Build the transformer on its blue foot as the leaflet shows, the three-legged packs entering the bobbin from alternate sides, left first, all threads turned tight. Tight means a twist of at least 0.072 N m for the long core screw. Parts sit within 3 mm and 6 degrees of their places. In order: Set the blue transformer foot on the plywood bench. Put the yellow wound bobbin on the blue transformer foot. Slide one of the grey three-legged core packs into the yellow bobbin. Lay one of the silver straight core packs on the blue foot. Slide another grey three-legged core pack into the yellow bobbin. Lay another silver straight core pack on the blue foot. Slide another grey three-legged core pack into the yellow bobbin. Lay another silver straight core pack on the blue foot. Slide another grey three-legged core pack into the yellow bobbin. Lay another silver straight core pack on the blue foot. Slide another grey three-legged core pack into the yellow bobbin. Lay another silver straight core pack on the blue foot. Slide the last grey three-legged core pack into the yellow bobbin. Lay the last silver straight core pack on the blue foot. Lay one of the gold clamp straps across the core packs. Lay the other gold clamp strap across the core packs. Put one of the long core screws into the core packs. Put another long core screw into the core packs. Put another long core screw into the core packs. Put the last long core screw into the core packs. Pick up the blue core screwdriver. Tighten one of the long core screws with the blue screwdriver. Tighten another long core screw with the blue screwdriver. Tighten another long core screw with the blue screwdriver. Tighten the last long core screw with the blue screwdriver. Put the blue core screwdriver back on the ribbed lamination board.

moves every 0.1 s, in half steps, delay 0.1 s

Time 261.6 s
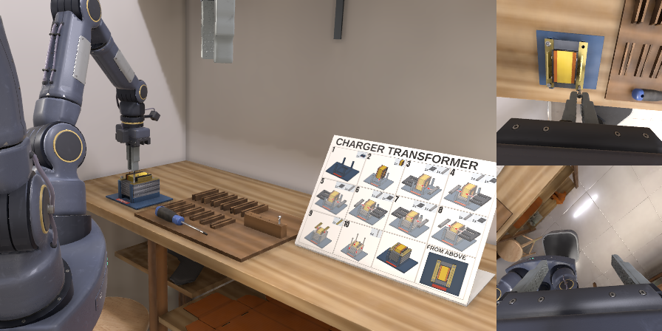C514 R490510404500600500521500402110e417479399 L417600603498600500574501433008e400489547

L499532497
L499534497
L498530499
L498524499
L499514497
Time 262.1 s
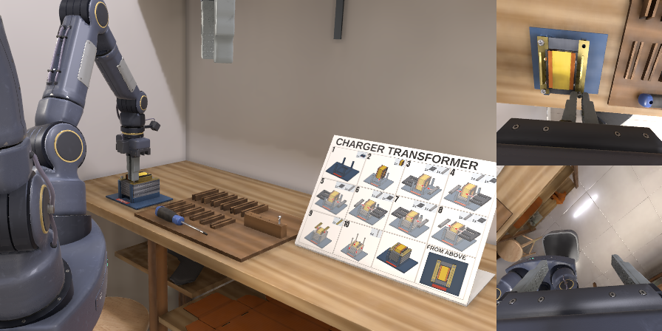C514 R490510404500600500521500402110e417479399 L417609603498600500574501433008e403492552

L499508497
hold
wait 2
L498504499500500500510
L498502499500500500509
hold
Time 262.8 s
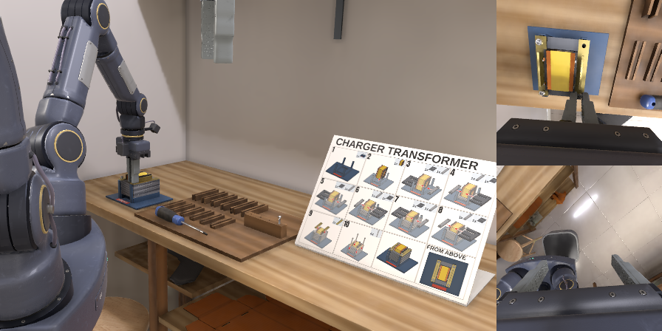C514 R490510403500600500521500402110e417479399 L417609603498600501574501433008e403493552

hold
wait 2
L499498497
hold
L498492499
L498480499
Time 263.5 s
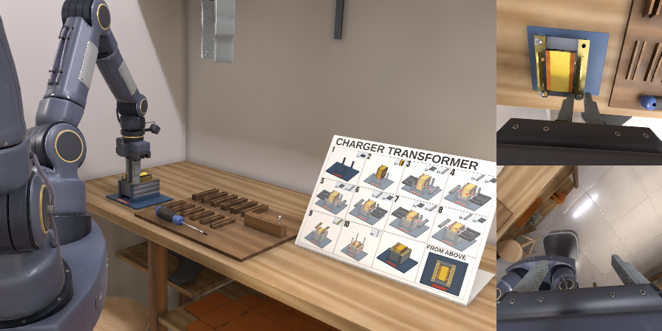C514 R490510404500600500521500402110e417479399 L417609603498600500574501433017e403493552

L498474499
L499474497
L499480497
hold
hold
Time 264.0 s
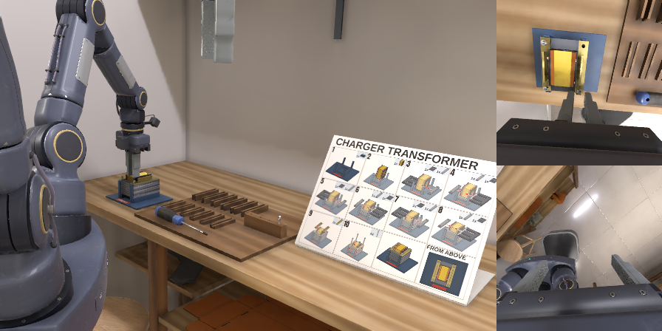C514 R490510404500600500521500402110e417479399 L417604603498600501574502433017e401491549

hold
L526496482500500500507
L556492464
L585490448
L599492442
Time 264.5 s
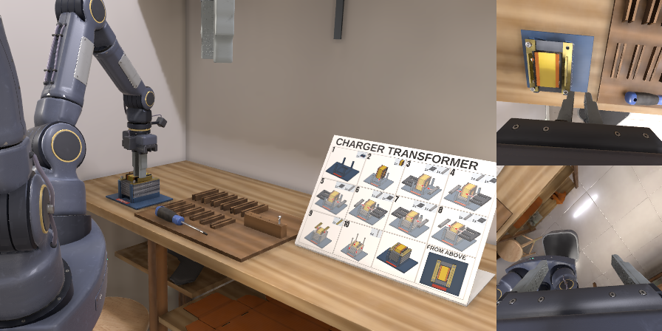C514 R490510404500600500521500402110e417479399 L427603596498600501574502433024e402489547

L610494438498500499500
L613496438
L613496438
L613498438
L610500438
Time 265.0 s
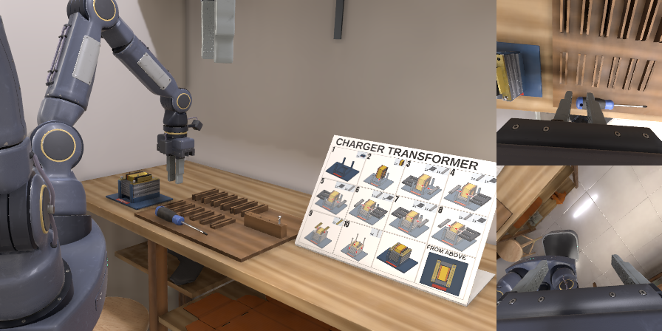C514 R490510404500600500521500402110e417479399 L456603580498600500574501433024e412490546

L613500438
L611500437
L613500438
L610500438
L608500437
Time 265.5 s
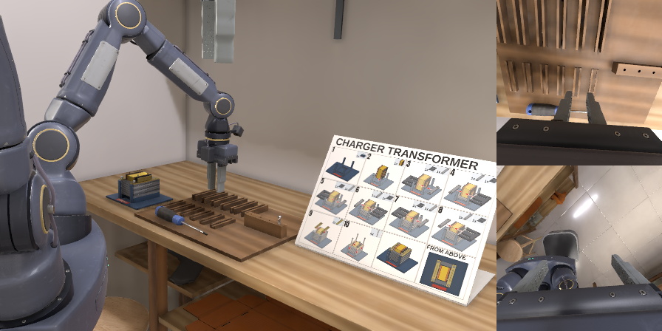C514 R490510404500600500521500402110e417479399 L487603564498600500574501433024e430496544

L609500436499500497500
L610498438
L608498442502502496500
L602500445
L584500457
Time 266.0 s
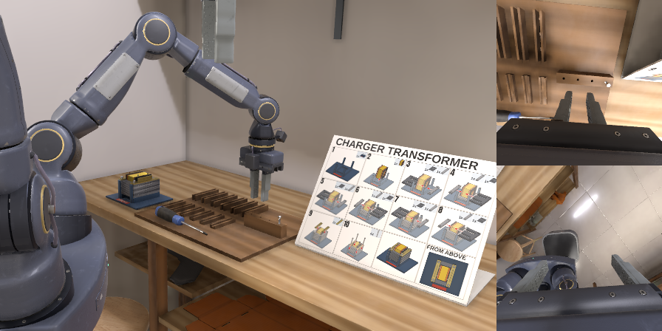C514 R490510403500600500521500402110e417479399 L516603548499600501573501432024e449505536

L559498470
L531498485
hold
hold
hold
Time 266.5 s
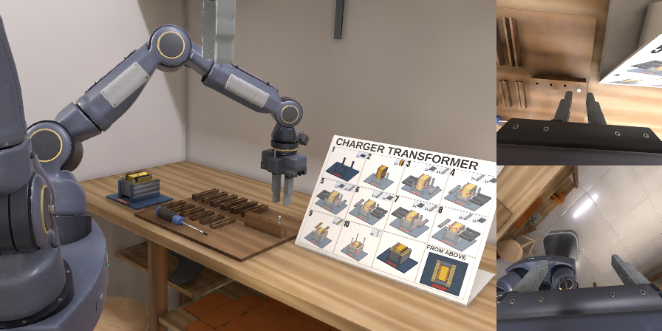C514 R490510403500600500521500402110e417479399 L524603544500600501573501432024e455509534

hold
hold
L497498501
hold
L497498501
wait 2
L498520499498498499500
L498542499e511520513
L498548499
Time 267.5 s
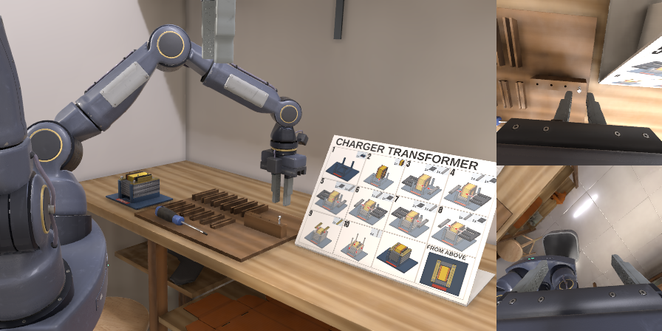C514 R490510403500600500521500402110e417479399 L524606544500600500574500433024e455511535

L498538499
L498520499
hold
hold
hold
hold
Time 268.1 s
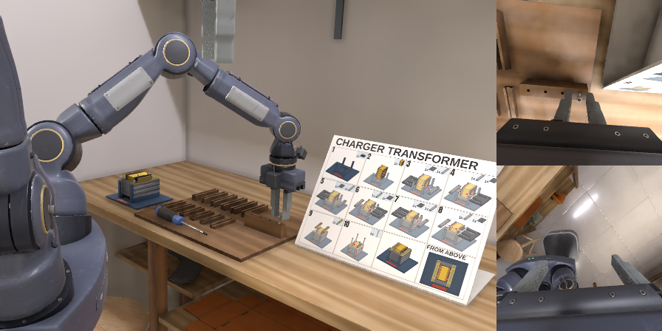C514 R490510403500600500521500402110e417479399 L524613544500600500574500433024e457513536

L498498499500500500476
hold
hold
hold
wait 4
L497474501
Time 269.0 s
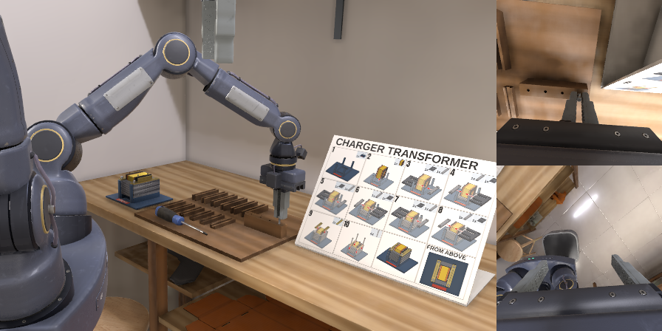C514 R490510403500600500521500402110e417479399 L524613544500600500574500433008e457513536

L497448501
L498432499
L495430502
L478438516
L457450534
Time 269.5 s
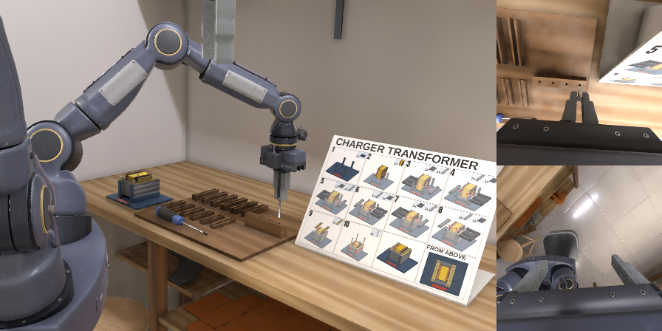C514 R490510403500600500521500402110e417479399 L522597545500600500574500433008e451506535

L429470557
L410490570
L400498578
L400498578
L400498576
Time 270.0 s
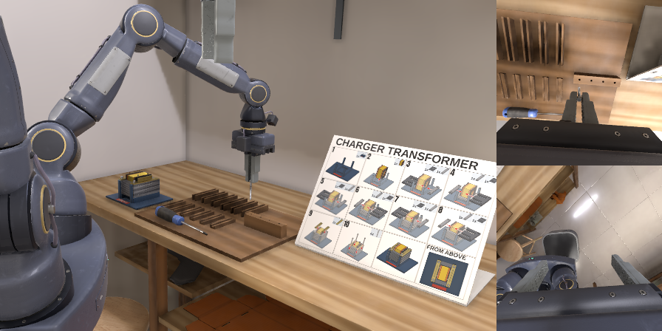C514 R490510404500600500521500402110e417479399 L500594563501600500574499433008e434497543

L399498580
L402498577
L400498578
L400498576
L400498576
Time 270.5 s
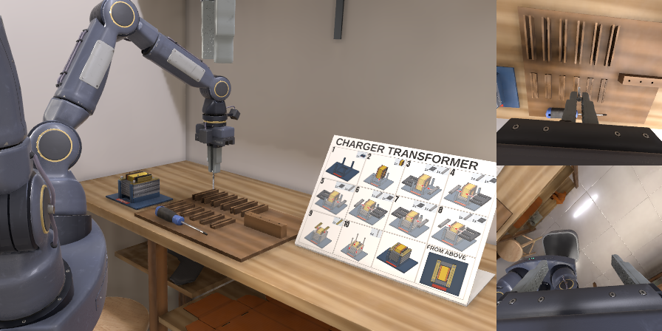C514 R490510404500600500521500402110e417479399 L474594584500600500574499433008e418493548

L400498578
L400498578
L402498577
L399496580
L403496575
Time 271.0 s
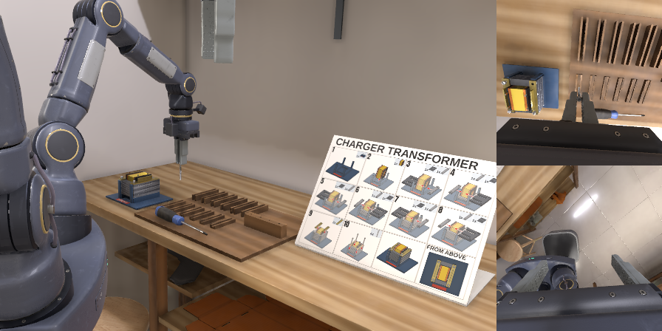C514 R490510404500600500521500402110e417479399 L448593606500600499574499433008e409493551

L409498569
L424498557
L447498540
L472498519
hold
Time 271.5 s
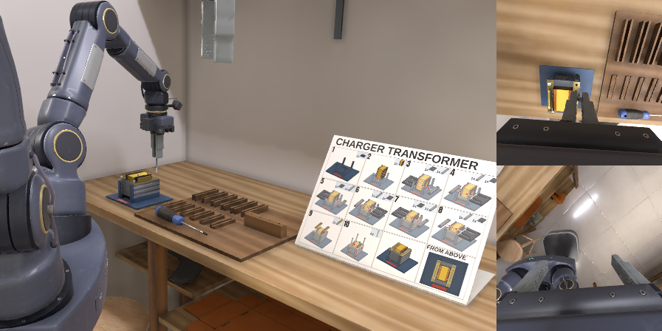C514 R490510404500600500521500402110e417479399 L431593619500600499574499433008e407495556

hold
hold
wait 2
L499498497
L500498496
hold
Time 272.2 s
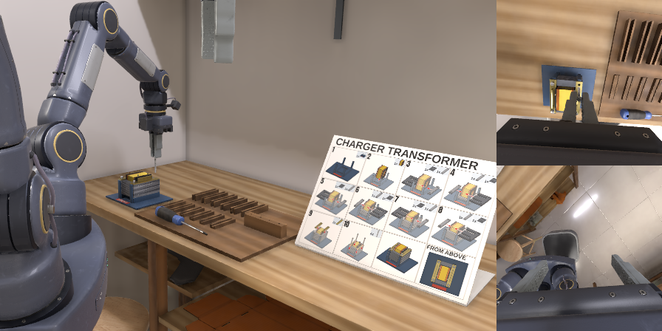C514 R490510404500600500521500402110e417479399 L431593619500600500574500433008e407495555

hold
L498498499
L498500499
L498508499
L498516499
L498518499
L498516499
